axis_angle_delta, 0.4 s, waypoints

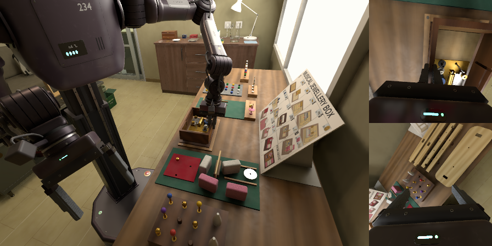R 439 -181 231, 56 7 -82, -36 -88 -32, 110. L 359 348 49, -1 0 -100, -92 -39 1, 9. Base. Camera 709 -211 550, -55 59 -59, 75 65 -5

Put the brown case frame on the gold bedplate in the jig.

right position: 0.0 0.0 0.0
left position: 0.4 -0.1 -0.4; rotation: 0.20 0.98 0.00 2.7; gripper: 0.0
base: 0.0 0.0 0.0
